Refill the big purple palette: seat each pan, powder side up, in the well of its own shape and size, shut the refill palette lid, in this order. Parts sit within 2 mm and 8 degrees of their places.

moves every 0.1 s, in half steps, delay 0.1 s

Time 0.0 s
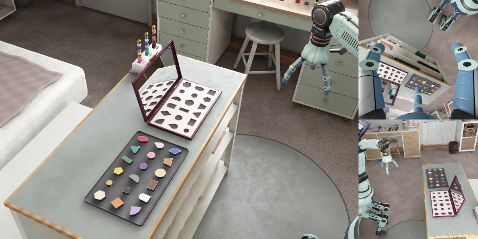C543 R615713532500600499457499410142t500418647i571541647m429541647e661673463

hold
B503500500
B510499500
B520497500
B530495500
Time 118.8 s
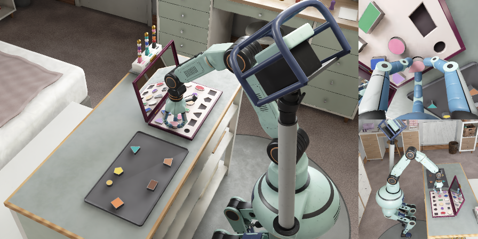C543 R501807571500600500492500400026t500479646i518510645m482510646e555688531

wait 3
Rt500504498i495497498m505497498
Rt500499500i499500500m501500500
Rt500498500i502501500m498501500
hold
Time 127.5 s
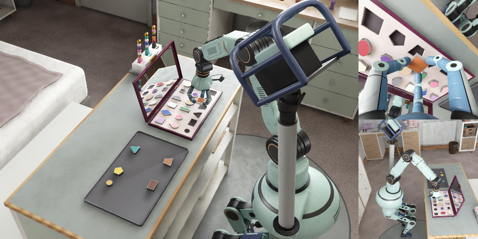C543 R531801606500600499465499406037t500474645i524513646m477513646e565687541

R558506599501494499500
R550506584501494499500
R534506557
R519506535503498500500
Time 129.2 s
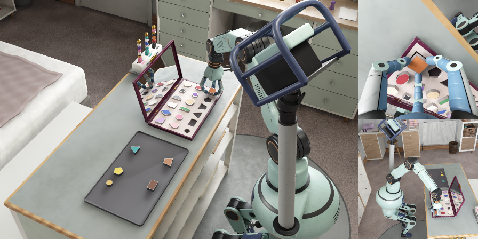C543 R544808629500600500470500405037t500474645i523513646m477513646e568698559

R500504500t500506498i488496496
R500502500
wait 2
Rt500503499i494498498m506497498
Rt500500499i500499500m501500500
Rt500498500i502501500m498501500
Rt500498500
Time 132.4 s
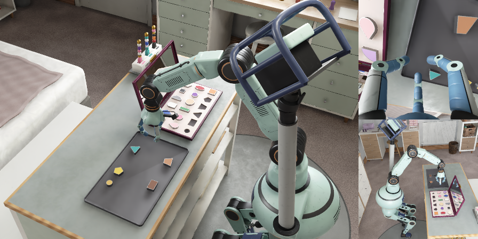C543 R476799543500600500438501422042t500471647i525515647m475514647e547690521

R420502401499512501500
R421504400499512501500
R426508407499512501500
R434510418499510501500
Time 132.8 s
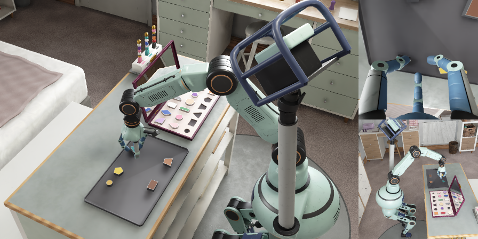C543 R459799521501600500431501428042t500471647i525515647m475514647e536697514

R450510436499508501500
R466508457
R482506478499502501500
R493504493
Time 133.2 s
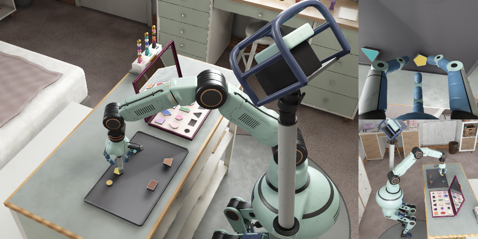C543 R447801507501600500427501432042t500471647i525515647m475514647e528706507

R499500499
hold
hold
R499512501
R499524501
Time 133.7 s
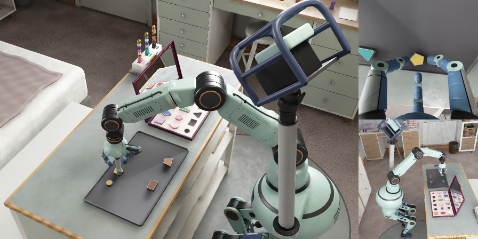C543 R446802506500600500426500432042t500471647i525515647m475514647e528706507

R499530501
R500530500
R500524500
R499516499
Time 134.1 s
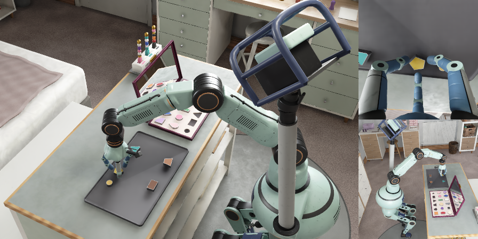C543 R446808506500600500426500432042t500471647i525515647m475514647e526709507

R500508500
hold
R500500500
Rt500507500i495497500m505497500
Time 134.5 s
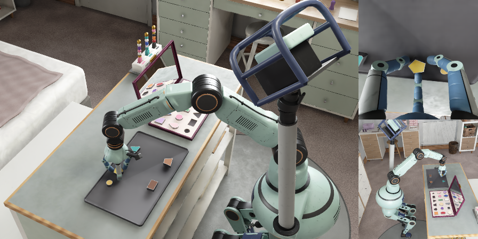C543 R446810506500600500426500432042t500471647i525515647m475514647e525710507

Rt500511500i491494500
Rt500506500i495497500m505497500
Rt500501500m501499500
Rt500504498i495497497m507496497
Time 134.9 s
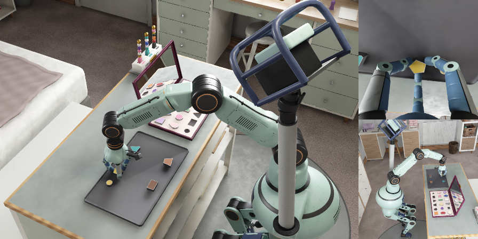C543 R446810506500600500426500432032t500478647i521512647m478513648e525710507

Rt500508496i490495495m512493494
Rt500511495i487493494m515492493
hold
Rt500508497i490497496m512493495
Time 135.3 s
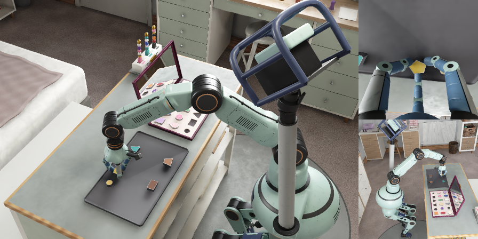C543 R446810506500600500426500432029t500479646i519510646m479512647e525710507

Rt500506498i492498497m510494496
hold
R500498500i492498497m511493495
R500482500i492499497
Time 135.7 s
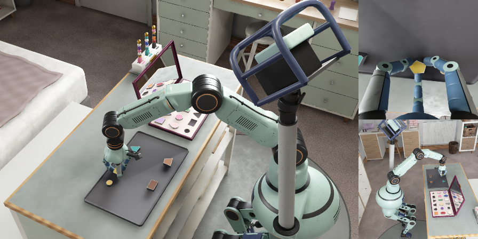C543 R446810506500600500426500432029t500479646i519510646m478512647e525710507

R503466503
R512464514500498500500
R525470529500496500500
R547478555500496500500
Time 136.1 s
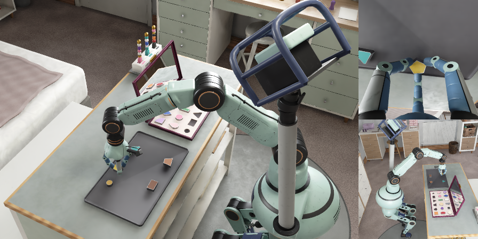C543 R447804507500600500427500432029t500479646i519511646m478512647e527707508

R564484578500494500500
R579488591500492500500
R583494596501490499500
R583498598501490499500t500507497i491497497m514492494
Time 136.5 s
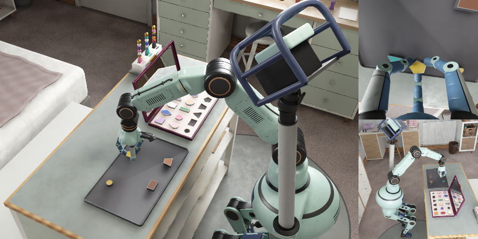C543 R460801523499600499430499429029t500479646i519511646m478512647e537697514

R583500598501492499500t500509497i489497496m515492493
R583500598501492499500m516491493
R582500597501490499500m515492493
R582500597501490499500
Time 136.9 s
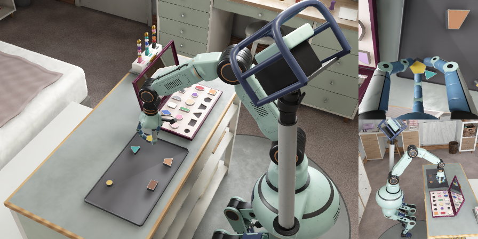C543 R479800545499600500435499424029t500480646i519511646m478512647e548689521

R582500597501492499500
R582502597501492499500
R582500597501490499500
R583500598501490499500
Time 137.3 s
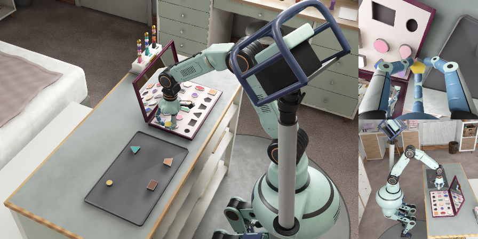C543 R497800566499600499441499419029t500480646i519511646m478512647e556686528

R584500600501492499500
R583502598501492499500
R582502597501490499500
R583502598501490499500
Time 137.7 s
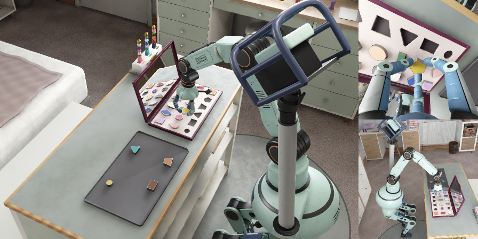C543 R515800588499600499446499416029t500480646i519511646m478512647e562686535

R580502596501492499500
R573506586503492497500
R563506576503492497500
R544506553
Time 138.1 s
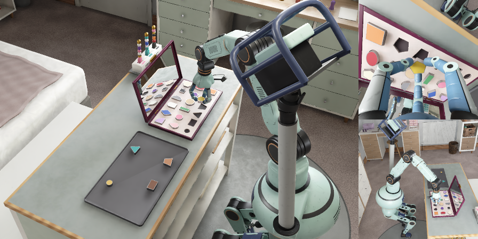C543 R533801609499600499452499412029t500480646i519511646m478512647e566689545

R526506530500498500500
R512502514t499506497i492499497m513492494
Rt499505498i494500498m511493495
R500500500501500499500t499505498
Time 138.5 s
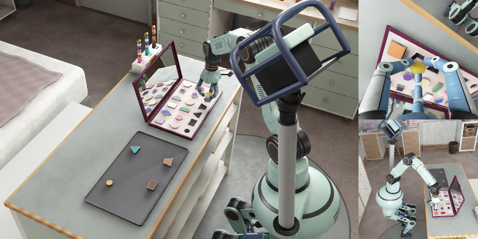C543 R540802617499600499455499411029t500480646i519511646m478512647e568691550

R499500499t499505498m512493494
Rt499505498m513493494
hold
hold
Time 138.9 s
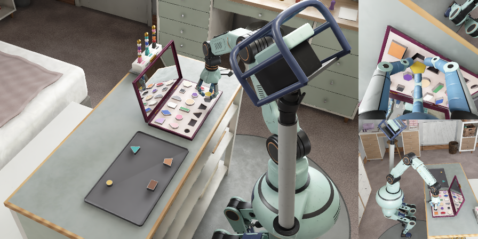C543 R540802617500600500455500411029t500480646i519512646m478512647e567691549

R499508501500496500500
R497514500500492500500
R499518499
R500518500501498501500
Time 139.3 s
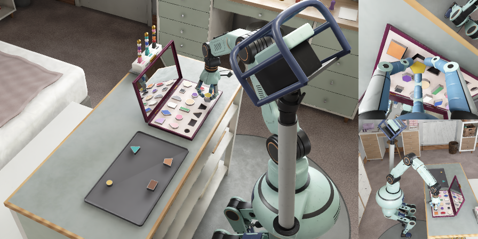C543 R539804617500600500458500409029t500480646i519512646m478513647e567692550

R500516500
R500514500
R500512500
R500510500
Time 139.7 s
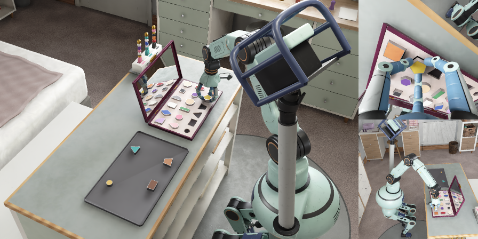C543 R539808617500600500458500409029t500480646i519512646m478513647e566693551

hold
Rt499506497i491498497
Rt499507497i490498497m514492494
Rt499508497i489497496m515492493
